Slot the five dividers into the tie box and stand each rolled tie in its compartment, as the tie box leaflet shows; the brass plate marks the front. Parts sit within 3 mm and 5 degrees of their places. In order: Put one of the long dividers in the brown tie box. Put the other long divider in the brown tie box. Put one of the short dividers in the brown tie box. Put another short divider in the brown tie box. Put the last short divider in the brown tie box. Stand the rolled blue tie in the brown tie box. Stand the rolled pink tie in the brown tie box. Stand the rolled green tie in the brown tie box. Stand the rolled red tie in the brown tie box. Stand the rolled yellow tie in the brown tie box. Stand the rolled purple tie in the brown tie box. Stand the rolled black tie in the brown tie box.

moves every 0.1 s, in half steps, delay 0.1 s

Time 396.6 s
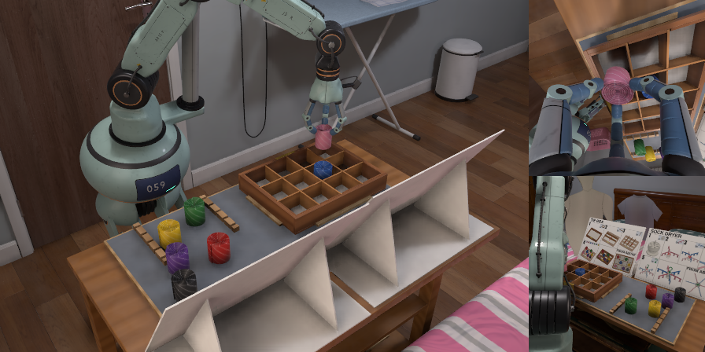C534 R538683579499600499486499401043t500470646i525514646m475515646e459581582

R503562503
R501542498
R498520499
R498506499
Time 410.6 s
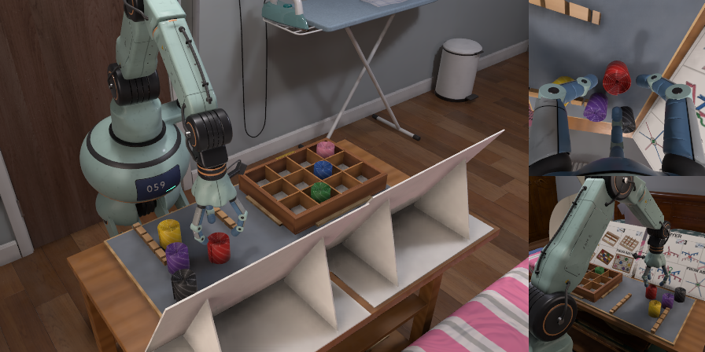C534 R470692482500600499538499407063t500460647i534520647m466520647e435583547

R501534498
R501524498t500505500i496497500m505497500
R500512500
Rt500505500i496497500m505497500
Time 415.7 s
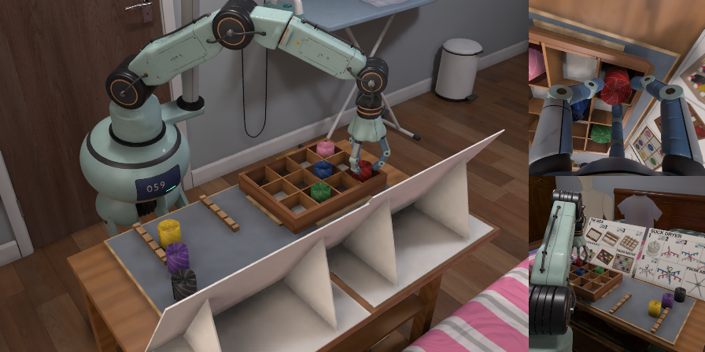C534 R561696551500600500538500407043t500471646i527515646m476515646e480607571

R499510497
R500510500t500505498i492495497m507497498
R500506500t500502499i497498499m502499499
Rt500499500i501501500m499501500
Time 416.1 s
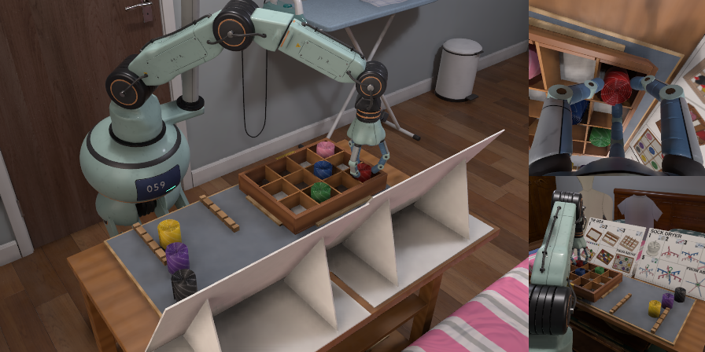C534 R561698551500600500538500407043t500470646i527515646m475515646e481607571

Rt500497500i503502500m497502500
Rt500495500i504502500m496502500
Rt500493500i506504500m493504500
Ri503502500m495503500
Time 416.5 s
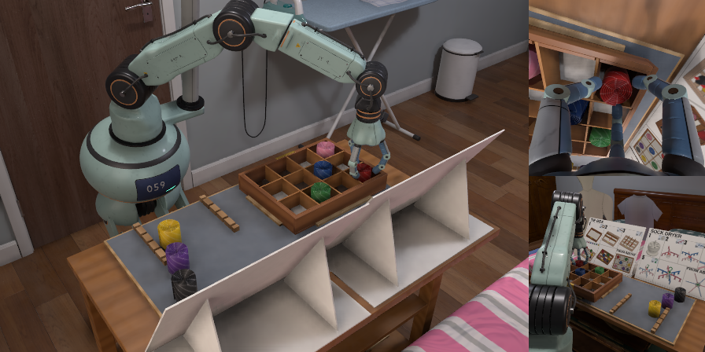C534 R561698551500600500538500407052t500466646i530517646m472517646e481608571

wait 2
Rm499500500
hold
Ri500501500
R500496500
R498474499
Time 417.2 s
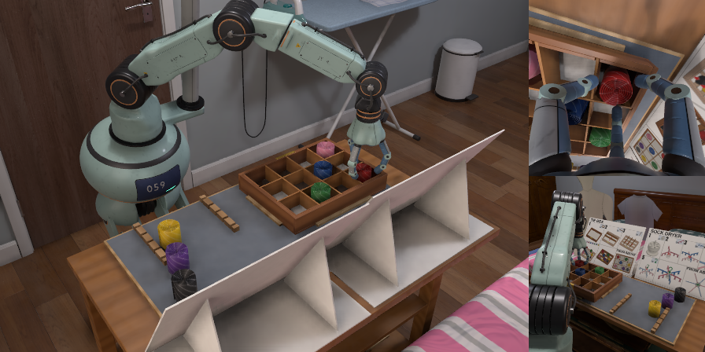C534 R561698551500600500538500407060t500462646i533519646m467519646e481608571

R491452496t500498500i502501500m498501500
R458452481
R420464463499498502500
R399480452499496502500
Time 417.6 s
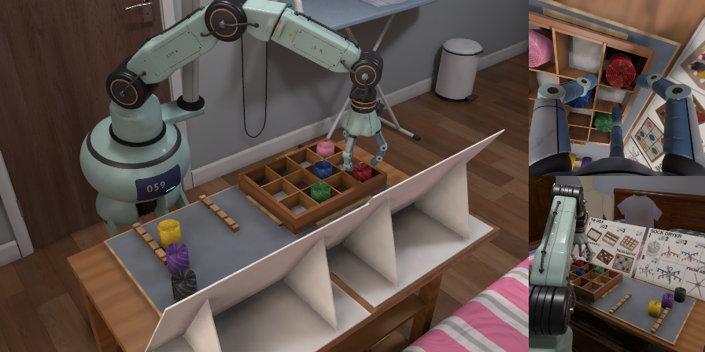C534 R552689546500600499538499408064t500460646i534520646m466520646e473597569

R390492446500496500500
R386498445502496501500
R386498447
R389498448499498502500
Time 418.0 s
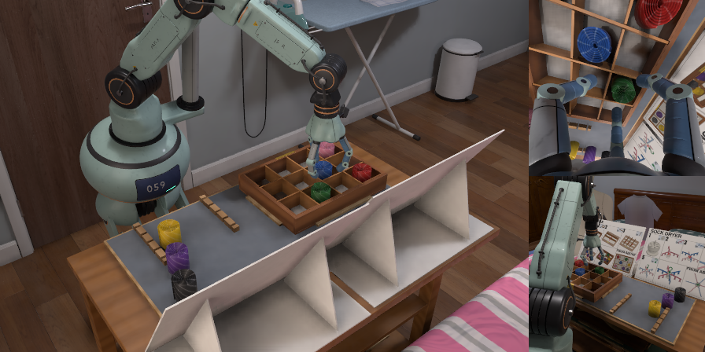C534 R527688535501600500541499409064t500460646i534520646m466520646e456584566

R388498447499496502500
R389498448499496502500
R389500448499496502500
R389500448
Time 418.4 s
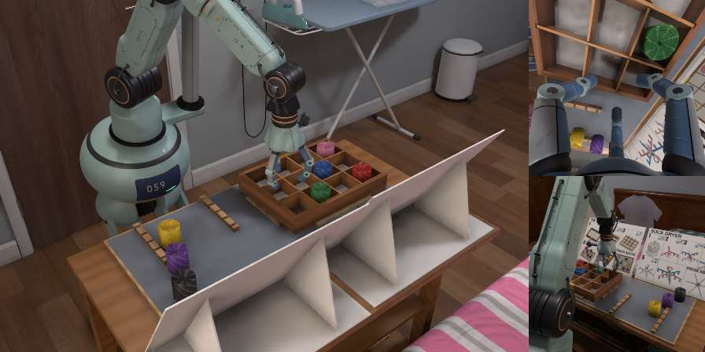C534 R505687524501600499543499410064t500460646i534520646m466520646e445578565

R389498448499498502500
R388498446499496502500
R390498446501496503500
R390498446500496504500
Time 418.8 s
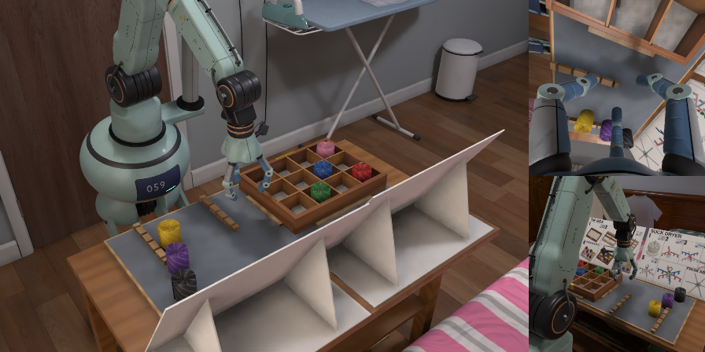C534 R481687513501600500546499411064t500460646i534520646m465520646e434573565

R391500449
R389498448499498502500
R388500446499496502500
R396504449499496502500
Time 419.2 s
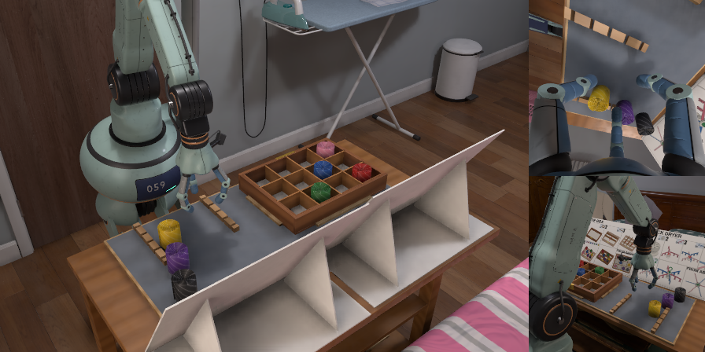C534 R453687500501600500548499412064t500460646i534520646m465520646e425571563

R407510453
R443522470499498502500
R481530488
R497522497
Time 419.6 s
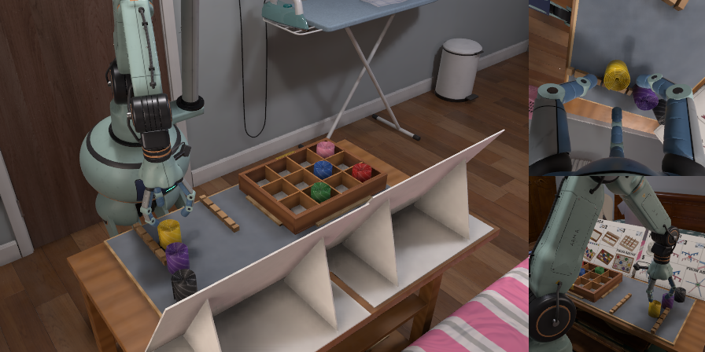C534 R440690493501600500550500413064t500460646i534520646m465520646e422572559

hold
hold
hold
hold
R502520501
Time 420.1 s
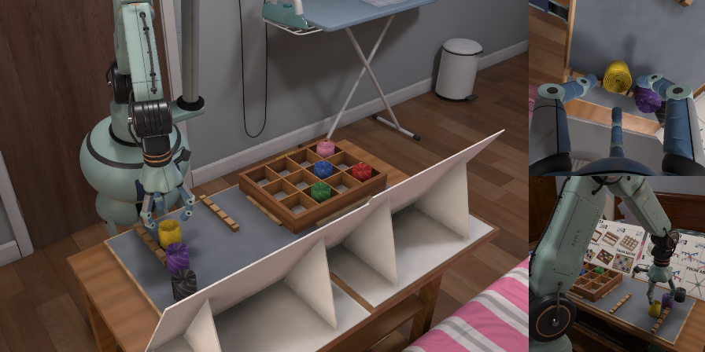C534 R440692493500600499550500413064t500460646i534520646m465520646e423573558

R502536501
R503536499
R502526501t500504500i496498500m504498500
R500512500
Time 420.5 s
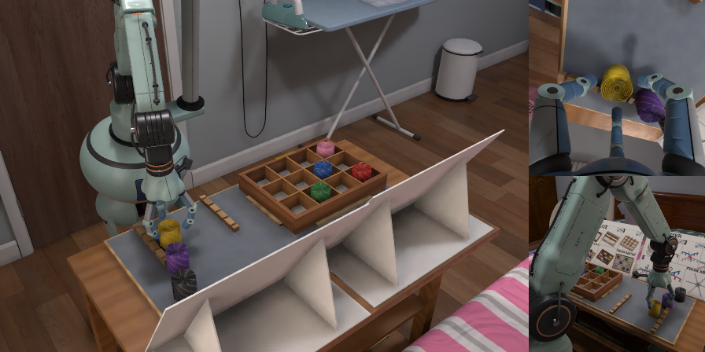C534 R440698493500600500550500413064t500460646i534520646m466520646e424575554

R500504500t500504500i496498500m504498500
Rt500504500i496498500m504498500
Rt500504500i496498500m504498500
Rt500504500i496498500m504498500
